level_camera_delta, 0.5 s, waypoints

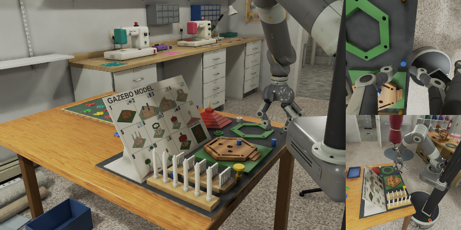R 382 437 1068, 0 100 0, 78 0 -63, 28, tips 0 -27 175, 30 124 157, 0 24 178, -30 125 157. Base. Camera 527, -1 33 94, 100 4 0

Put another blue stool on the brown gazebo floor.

R498542497500500500501t500500500i500500500m500500500r500499500 B500500500
